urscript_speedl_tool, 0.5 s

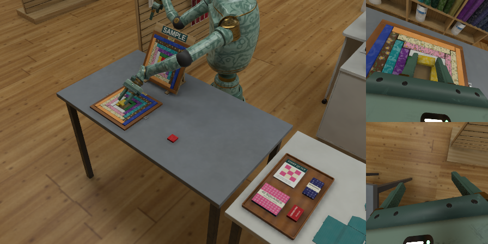R -214 1158 2497, -34 93 16, 36 -3 93, 110. L -345 1256 1575, -60 53 -60, -75 -11 65, 42. Base. Camera 1313, 0 67 74, 100 0 0

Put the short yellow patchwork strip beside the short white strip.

speedl(in_tool([0.000, 0.000, 0.000, 0.00, 0.00, 0.00]), a=5) # right
rq_move(0) # right
speedl(in_tool([-0.019, -0.004, 0.012, 0.00, 0.00, 0.00]), a=5) # left
rq_move(178) # left
set_base([0.000, 0.000, 0.000])
